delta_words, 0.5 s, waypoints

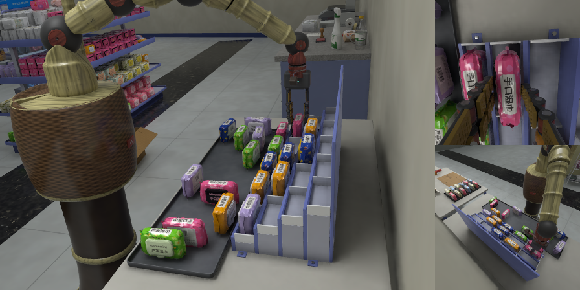R 256 536 1414, 0 100 0, 95 0 -31, 41. Base. Camera 678, -4 40 92, 100 10 0

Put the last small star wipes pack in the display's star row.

R down 2 open 13 B500500500
